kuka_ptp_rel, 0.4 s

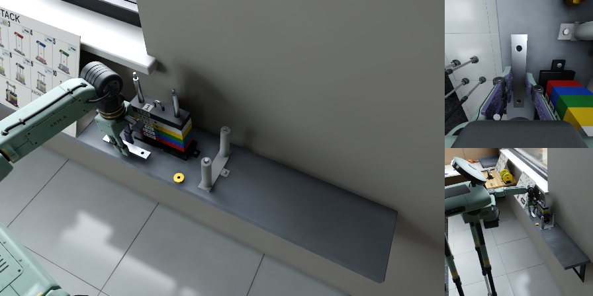R joints -76 99 89 98 -99 -89 -104, 696 232 32, 0 0 -100, 99 -15 0, 24. Torso joints 599. Base. Camera 262 -176 806, 54 15 -83, 30 -95 2

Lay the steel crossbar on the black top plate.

PTP_REL {A1 1.51, A2 6.51, A3 -6.50, A4 -2.96, A5 -7.15, A6 -6.19, A7 -0.49}
GRIP(12.9)
